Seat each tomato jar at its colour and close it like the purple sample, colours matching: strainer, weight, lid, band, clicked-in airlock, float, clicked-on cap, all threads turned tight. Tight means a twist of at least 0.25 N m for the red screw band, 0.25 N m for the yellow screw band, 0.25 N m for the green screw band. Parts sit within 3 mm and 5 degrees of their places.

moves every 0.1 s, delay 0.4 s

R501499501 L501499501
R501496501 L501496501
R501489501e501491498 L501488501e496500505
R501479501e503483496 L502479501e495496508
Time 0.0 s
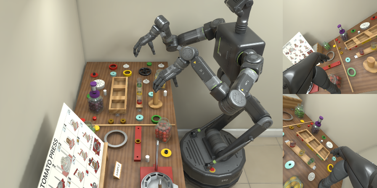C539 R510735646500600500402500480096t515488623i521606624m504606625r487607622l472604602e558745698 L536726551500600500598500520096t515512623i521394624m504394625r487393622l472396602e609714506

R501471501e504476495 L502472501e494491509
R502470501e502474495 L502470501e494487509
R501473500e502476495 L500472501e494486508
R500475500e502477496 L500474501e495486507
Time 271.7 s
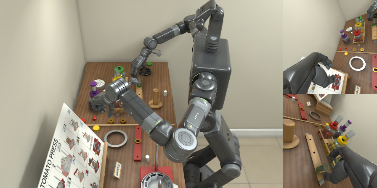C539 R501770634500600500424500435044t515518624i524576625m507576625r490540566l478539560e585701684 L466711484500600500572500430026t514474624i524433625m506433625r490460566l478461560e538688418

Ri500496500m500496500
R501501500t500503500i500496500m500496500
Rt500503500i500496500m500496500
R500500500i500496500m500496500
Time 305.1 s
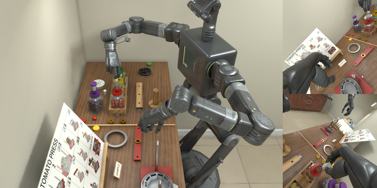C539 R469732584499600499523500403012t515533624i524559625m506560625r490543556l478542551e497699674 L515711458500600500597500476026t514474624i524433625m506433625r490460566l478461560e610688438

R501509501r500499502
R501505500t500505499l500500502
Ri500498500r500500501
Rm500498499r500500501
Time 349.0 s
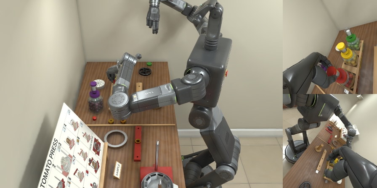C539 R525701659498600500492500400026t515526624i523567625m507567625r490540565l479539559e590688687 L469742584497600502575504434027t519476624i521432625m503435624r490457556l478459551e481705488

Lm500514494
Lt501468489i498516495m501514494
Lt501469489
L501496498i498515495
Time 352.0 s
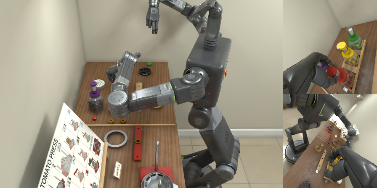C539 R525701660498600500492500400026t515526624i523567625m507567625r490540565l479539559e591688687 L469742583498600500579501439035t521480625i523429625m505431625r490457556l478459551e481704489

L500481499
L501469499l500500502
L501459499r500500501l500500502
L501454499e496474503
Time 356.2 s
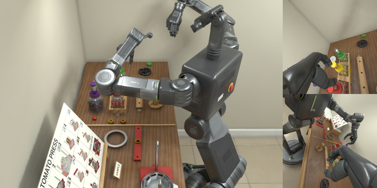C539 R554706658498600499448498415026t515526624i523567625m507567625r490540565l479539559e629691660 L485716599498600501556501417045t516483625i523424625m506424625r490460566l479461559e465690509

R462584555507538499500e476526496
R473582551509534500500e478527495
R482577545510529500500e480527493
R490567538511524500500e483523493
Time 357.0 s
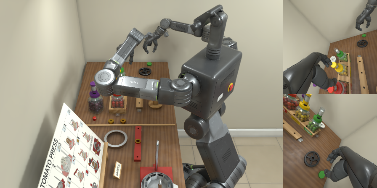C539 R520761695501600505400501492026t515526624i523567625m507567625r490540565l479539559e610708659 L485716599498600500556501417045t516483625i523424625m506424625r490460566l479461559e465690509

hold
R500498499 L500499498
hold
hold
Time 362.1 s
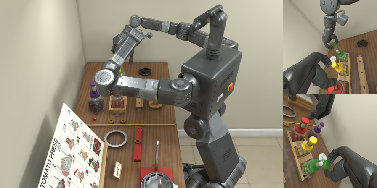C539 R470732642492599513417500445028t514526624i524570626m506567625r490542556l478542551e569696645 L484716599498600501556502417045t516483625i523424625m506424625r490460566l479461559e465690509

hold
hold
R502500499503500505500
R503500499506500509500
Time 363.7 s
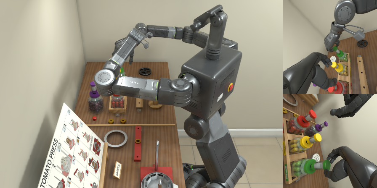C539 R469737641467590528422491438029t515525624i524570625m506567625r490543556l478542551e579704651 L484716599498600501556501417045t516483625i523424625m506424625r490460566l479461559e465690509

R501498499
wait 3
R500500499
R499501499
R499504499
R500506499
R501508499e500500500
R501507499e499500500
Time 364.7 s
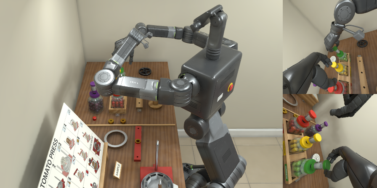C539 R469737641467590528422491438028t515525624i524570625m506567625r490543556l478542551e579703650 L484716599498600501556501417045t516483625i523424625m506424625r490460566l479461559e465690509

R501506499
R501504499
Rt502516495m500496498
R501502500t502519495i498488497m500495498
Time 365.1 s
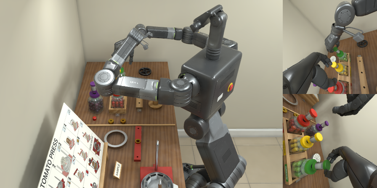C539 R469739641467590528422491438028t515525624i524570625m506567625r490543556l478542551e579704650 L484716599498600501556501417045t516483625i523424625m506424625r490460566l479461559e465690509

Rt503521494i498487497m500494498
Rm500493498
Rt503521494
R500501500
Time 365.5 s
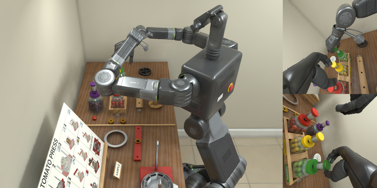C539 R469741641467590528422490438028t515525624i524570625m506567624r490543556l478542551e579705650 L484716599498600501556501417045t516483625i523424625m506424625r490460566l479461559e465690509

R500499500
Rt501511498i499493499m500496499
Rt500499500i500499500m500499500
R501499499i500501500m500501500
Rt500499500i500502500m500502500
Rt500499500i500502500m500504500
Rt500498500i500503500m500504500
Rt500492500i499506500m500508501r500499502l501498502
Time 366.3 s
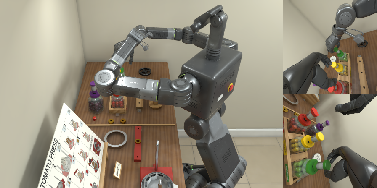C539 R469741641467590528422491438030t515524624i525570626m506567625r490543556l478542551e579704650 L484716599498600501556501417045t516483625i523424625m506424625r490460566l479461559e465690509

Rt500493500r500498506l500499503
Rr500499505l501498506
Rt500499500m500502500r500499503l500499504
Rr500500502
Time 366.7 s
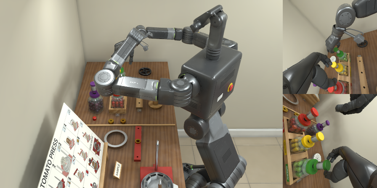C539 R469741641467590528422491438035t515522624i525573626m506571625r490543556l478542551e579704650 L484716599498600501556501417045t516483625i523424625m506424625r490460566l479461559e465690509

Rr500500502l500500502
R502496499r500500502
R504491497r500500502
R506484495r500500502l500500501
R508478493
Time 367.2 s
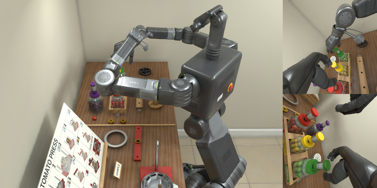C539 R469741641467590528422491438047t515516624i524578626m506577625r490541562l478540556e579704650 L484716599498600501556501417045t516483625i523424625m506424625r490460566l479461559e465690509

R509477492r500499501
R508481493r500499501l501500501
R504488497498500497500
R499496502494500493500l501499501
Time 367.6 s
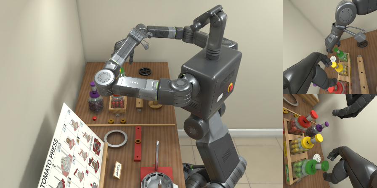C539 R470737640467590528422491438047t515516624i524578626m506578625r490541565l478540558e580703651 L484716599498600501556501417045t516483625i523424625m506424625r490460566l479461559e465690509

R495501504491500489500
R493502504489500488500
R493502504489500488500
R494503505490500487500
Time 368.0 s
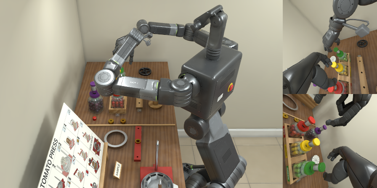C539 R472731638469591526422491439047t515516624i524578626m506578625r490540566l479540559e581700652 L484716599498600501556501417045t516483625i523424625m506424625r490460566l479461559e465690509

R495503505490500487500
R495503505490500488500
R496506503492500491500
R498512501496500495500
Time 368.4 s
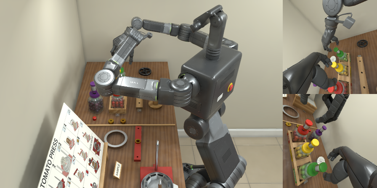C539 R470733640485598513421495439047t515516624i524578626m506578625r490540566l479539560e572698647 L484716599498600500556501417045t516483625i523424625m506424625r490460566l479461559e465690509

R501516500
R502518501
R502514500
R502507500
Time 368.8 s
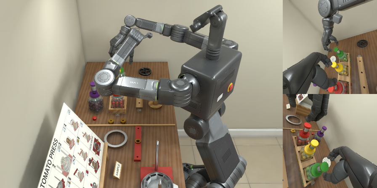C539 R468735641499600500420500439047t515516624i524578626m506578625r490540566l479539560e561695639 L484716599498600501556501417045t516483625i523424625m506424625r490460566l479461559e465690509

hold
hold
hold
Rt500505500i500494499m500495500
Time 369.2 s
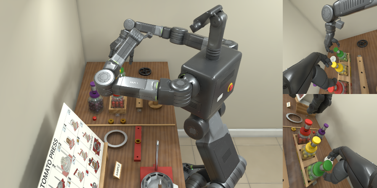C539 R468741641500600500420500440047t515516624i524578626m506578625r490540566l479539560e560698637 L484716599498600501556501417045t516483625i523424625m506424625r490460566l479461559e465690509

hold
Rt500505500i500494500m500495500
Rt500504500i500496500m500495500
Rt500504500i500496500m500495500
Rt500504500i500495500m500495500
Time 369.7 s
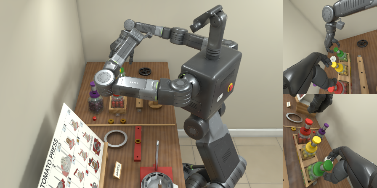C539 R468742641500600500420500440045t515517624i524577626m506577625r490540566l479539560e560699638 L484716599498600501556501417045t516483625i523424625m506424625r490460566l479461559e465690509

Rt500503499i500498499m500498499
Rt501511498i499495499m500495498r500501498l500501498
Rt502520495i499491498m500491497r500500497l500500497
Rt502522494i499489497m500490496r500500497
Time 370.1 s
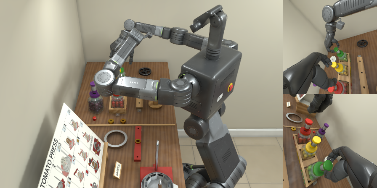C539 R468742641500600500420500440033t515522624i524570625m506570626r490540566l479539560e560699638 L484716599498600501556501417045t516483625i523424625m506424625r490460566l479461559e465690509

Rt502523494i499488497m500488496r500500497l501500497
Rr500500497
Rr500500497l501501498
Rr500500497l500500498
hold
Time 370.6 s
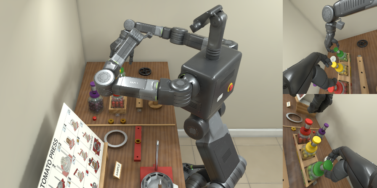C539 R468742641500600500420500440029t515524624i524569625m506569625r490540563l479539557e560699638 L484716599498600501556501417045t516483625i523424625m506424625r490460566l479461559e465690509

Rt503528491i498486496m499486495r500501498l500500498
R502501499t505542480i496478492m499478490
R502502499t506549474i496474490m499475488r499501498l500501499
R502503500t507550473i496472489m499474487r499501498l500501499
R502503500
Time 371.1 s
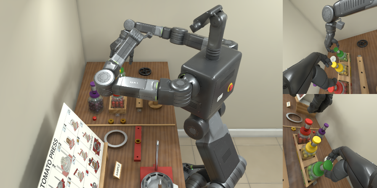C539 R468742641500600500420500440029t515524624i524569625m507568625r491540559l479539554e560699638 L484716599498600501556501417045t516483625i523424625m506424625r490460566l479461559e465690509

R502505499t507549473r500501499l500501499
R502508500r500502499
R502510500
R503512501
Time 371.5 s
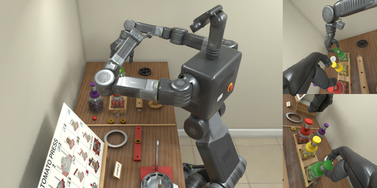C539 R468742641500600500420500440028t515525624i524568625m508568625r490541557l479540552e560699638 L484716599498600501556501417045t516483625i523424625m506424625r490460566l479461559e465690509

R503514501500500499500
R503515501
R503516501
R503516501
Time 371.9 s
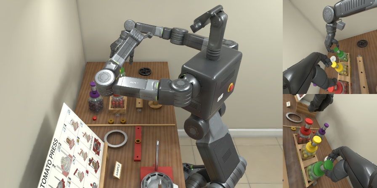C539 R468742641499600500420499440028t515526624i523569625m506568625r490543556l478541551e560699638 L485716598498600501556502417045t516483625i523424625m506424625r490460566l479461559e465690509

hold
R503516501
hold
hold
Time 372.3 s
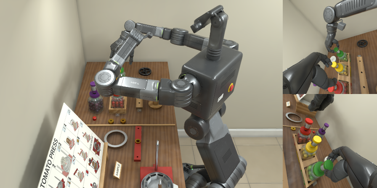C539 R468743641498600500420499440028t515526624i523568625m506568624r490543556l478541551e560700637 L485716598498600501556502417045t516483625i523424625m506424625r490460566l479461559e465690510

R502507500t506544479i497476492m499477491
R501499499t505540482i498478493m500480492e500494500
R501496499t504536485i498480494m501481493e499492501
R501495500t504534486i498481494m501482493e499495500
R502495499t503532488i497482495m499483493
Rt503531488i497483495
Rt502530489m500484494
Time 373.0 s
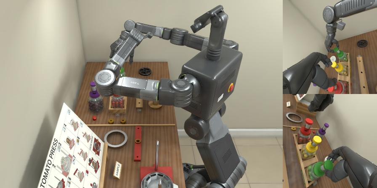C539 R468742641499600500420500439028t515526624i524569625m504568625r490543556l478541551e560699637 L484716599498600501556501417045t516483625i523424625m506424625r490460566l479461559e465690510

hold
Rt502529490i498484495
R501495499
R501494498
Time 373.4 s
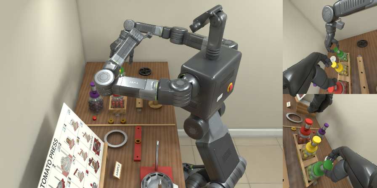C539 R468742641500600500420500440028t516525624i525569625m506568625r490543556l478541551e560698638 L484716599498600501556501417045t516483625i523424625m506424625r490460566l479461559e465690509

R500493498499497501500t503529490i497485496m499485494
R500493498499493501500
R500495498499492501500
R501497497500494501500
R502498498
